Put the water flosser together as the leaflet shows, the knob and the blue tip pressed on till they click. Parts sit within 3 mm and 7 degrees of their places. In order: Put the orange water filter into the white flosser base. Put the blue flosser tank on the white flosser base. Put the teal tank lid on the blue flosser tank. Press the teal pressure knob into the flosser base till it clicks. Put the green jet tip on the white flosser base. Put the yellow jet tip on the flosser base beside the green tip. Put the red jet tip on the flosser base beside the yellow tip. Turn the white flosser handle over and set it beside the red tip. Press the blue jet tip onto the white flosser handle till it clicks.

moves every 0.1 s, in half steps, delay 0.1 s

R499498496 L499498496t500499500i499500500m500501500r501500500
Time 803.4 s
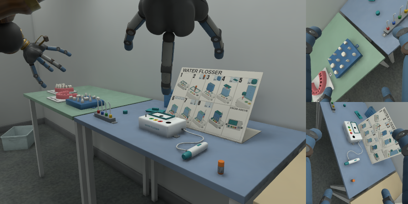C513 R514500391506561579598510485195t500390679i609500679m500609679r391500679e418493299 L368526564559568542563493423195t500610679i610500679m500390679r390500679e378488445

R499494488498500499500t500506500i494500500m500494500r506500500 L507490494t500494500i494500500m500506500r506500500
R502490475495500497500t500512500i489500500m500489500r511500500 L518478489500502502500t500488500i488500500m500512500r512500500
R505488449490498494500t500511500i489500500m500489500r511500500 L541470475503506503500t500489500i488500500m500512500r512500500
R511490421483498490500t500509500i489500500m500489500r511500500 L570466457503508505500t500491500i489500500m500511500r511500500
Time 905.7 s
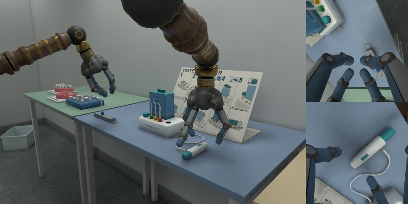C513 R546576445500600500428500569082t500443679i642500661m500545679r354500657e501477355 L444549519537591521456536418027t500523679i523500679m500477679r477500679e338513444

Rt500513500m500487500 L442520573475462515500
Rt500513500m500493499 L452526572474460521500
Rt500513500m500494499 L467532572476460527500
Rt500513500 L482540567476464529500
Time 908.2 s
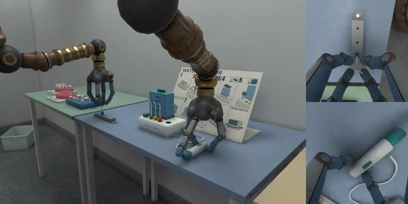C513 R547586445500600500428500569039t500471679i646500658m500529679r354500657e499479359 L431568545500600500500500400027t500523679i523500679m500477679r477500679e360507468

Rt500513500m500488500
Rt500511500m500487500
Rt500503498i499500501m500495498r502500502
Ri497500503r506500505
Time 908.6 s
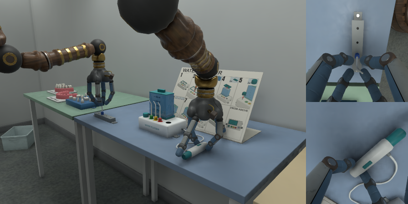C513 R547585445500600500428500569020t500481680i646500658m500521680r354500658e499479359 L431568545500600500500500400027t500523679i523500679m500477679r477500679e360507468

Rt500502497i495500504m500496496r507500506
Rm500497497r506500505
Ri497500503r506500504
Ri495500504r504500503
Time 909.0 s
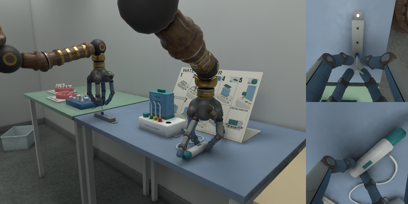C513 R547586445500600500428500569020t500481679i641500662m500521679r360500663e499479359 L431568545500600500500500400027t500523679i523500679m500477679r477500679e360507468

Ri495500504r504500503
R496492499i497500502
R496480499i498500501m500497499
R495460495498500500500
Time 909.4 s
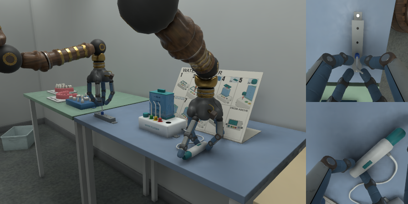C513 R546585445500600500428500569020t500481679i636500665m500521678r365500666e499479359 L431568545500600500500500400027t500523679i523500679m500477679r477500679e360507468

R489436488i498500501
R481420482495500505500e517480471
R472416472488500511500e523472484
R467422467486500516500e523472492
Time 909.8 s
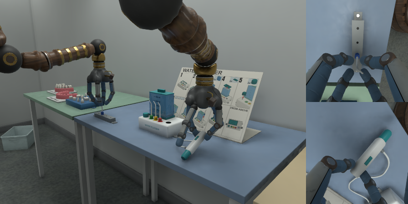C513 R544573443499600499428500569020t500481679i634500666m500521679r366500667e501477352 L431568545500600500500500400027t500523679i523500679m500477679r477500679e360507468

R464434466486500516500
R465448470487500514500
R476464477
R484480486
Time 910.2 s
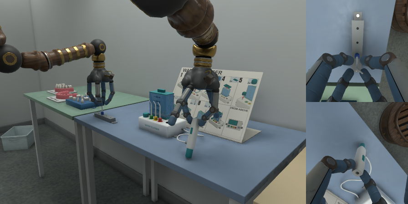C513 R537558435490599489428500569019t500482678i634500667m500521679r366500667e504473348 L431568545500600500500500400027t500523679i523500679m500477679r477500679e360507469

R490490494
R495496497
R498498499499500502500
hold
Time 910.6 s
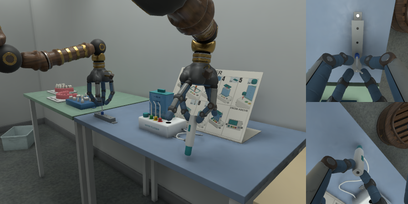C513 R535556433488599488428500569019t500482678i634500667m500521679r366500667e504473346 L431568545500600500500500400027t500523679i523500679m500477679r477500679e360507469

hold
Rt500505497m500491495
Rt500513492i498500501m500479488r502500501
Rt500521487i494500504m500469479r505500503
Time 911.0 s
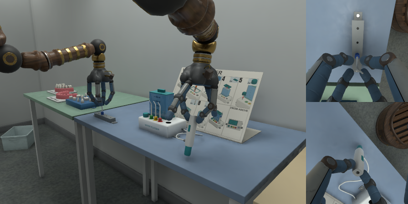C513 R535556433487598487428500569019t500482678i634500667m500520678r366500667e504472346 L431568545500600500500500400027t500523679i523500679m500477679r477500679e360507468

Rt500522486i492500505m500467478r507500505
R497494503500502498500i492500505m500468478r508500505
R494484508499510494500i492500505r508500505
R492472517499522490500i492500504
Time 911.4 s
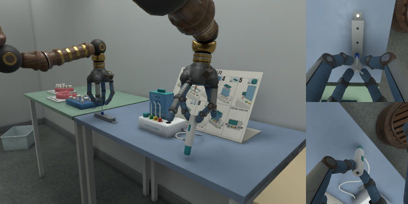C513 R535556434488598487428500570015t500483677i627500671m500518677r372500671e504472346 L431568545500600500500500400027t500523679i523500679m500477679r477500679e360507468

R487460528499538482500i492500504r505500503
R483456537498554476500
R480458542499562473500
R480462544503564472500i497500501
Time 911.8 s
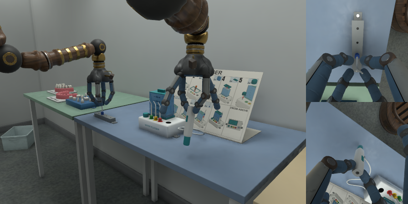C513 R534548439497599489451508587015t500483677i618500676m500518677r379500675e502475348 L431568545500600500500500400027t500523679i523500679m500477679r477500679e360507468

R481466546505564472500e484518535
R479468547510564473500e483518539
R481468546511564472500
R481472546513564472500
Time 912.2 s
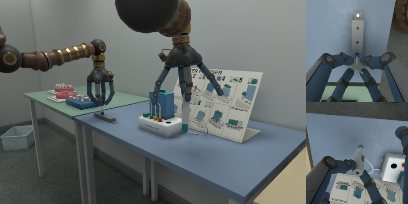C513 R530540450513599491501509600015t500483677i615500677m501518677r380500676e498480355 L431568545500600500500500400027t500523679i523500679m500477679r477500679e360507468

R481474546518564473500
R481474546520564472500
R480476544522564472500e472520544
R481478546526564473500e472520544
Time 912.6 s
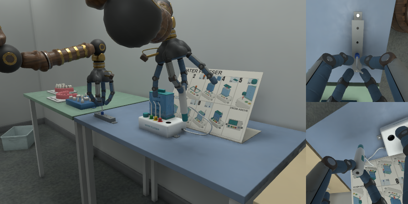C513 R527535460528596492549492587015t500483677i615500677m501518677r380500676e491486364 L431568545500600500500500400027t500523679i523500679m500477679r477500679e360507468

R483480546528562472500e466520544
R480486544530560474500e463520542
R480492544532558473500e463518541
R483500539530554482500e467516540
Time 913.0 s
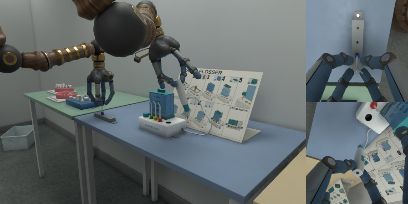C513 R524530470543590494579465550015t500483677i615500677m501518677r380500676e483490373 L431568545500600500500500400027t500523679i523500679m500477679r477500679e360507468

R485508531527550499500e475508538
R489516521523552517500e483500539
R489520515520556528500e492492541
R489522513517558535500e499486544
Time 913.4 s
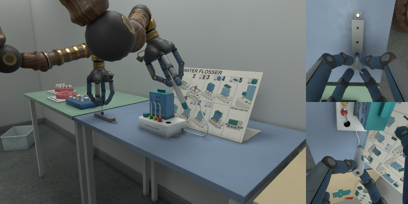C513 R521532478542590493591458505015t500483677i615500677m501518677r380500676e477492382 L431568545500600500500500400027t500523679i523500679m500477679r477500679e360507468

R489520513514560538500e504482547
R489520513508560537500e506478548
R491520513502556532500e510476545
R492518508500546525500
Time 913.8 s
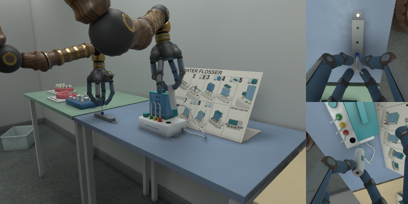C513 R518538481511599489590485459015t500483677i615500677m501518677r380500676e477489391 L431568545500600500500500400027t500523679i523500679m500477679r477500679e360507468

R495516503500528516500
R496512501500514508500m498469479
R498506499t500520487m498470480
R500500498t500515492i498500501m498478487r502500500
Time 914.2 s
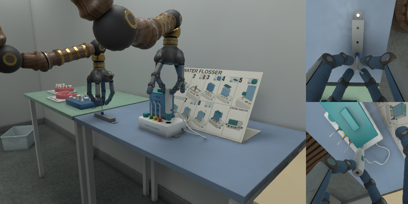C513 R516542483494599487578497438015t500483677i615500677m501518677r380500676e477487397 L431568545500600500500500400027t500523679i523500679m500477679r477500679e360507468

Rt500509495i497500502m498486492r502500501
R500498498500500500500i498500501m499487493r502500501
Ri501500500r503500501
R500500498500502500500r501500500
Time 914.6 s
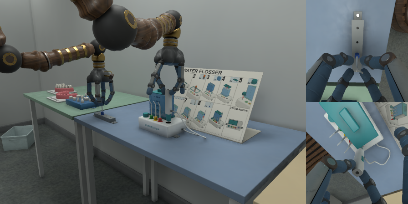C513 R516542483494599488578497438016t500483678i613500678m500519678r381500676e477487397 L431568545500600500500500400027t500523679i523500679m500477679r477500679e360507468

R499504496502506501500
R501508496503508503500r501500500
R501510496
R500508498
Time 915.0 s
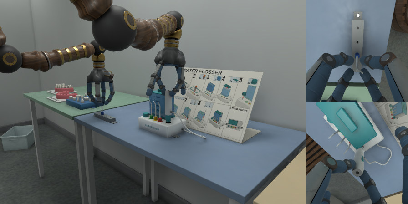C513 R516544482492599489576499435016t500483678i615500677m500519678r383500677e477487396 L431568545500600500500500400027t500523679i523500679m500477679r477500679e360507468

R498508499
R498508499
R500510498
R500510498
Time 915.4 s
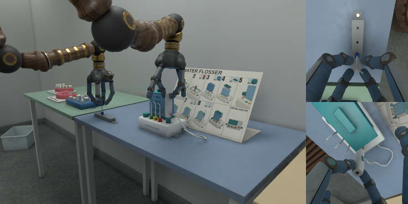C513 R516546482492599489576499434016t500483678i615500677m500519678r385500677e477487396 L431568545500600500500500400027t500523679i523500679m500477679r477500679e360507468

R500508498
R500508498
R498508499
R498510499
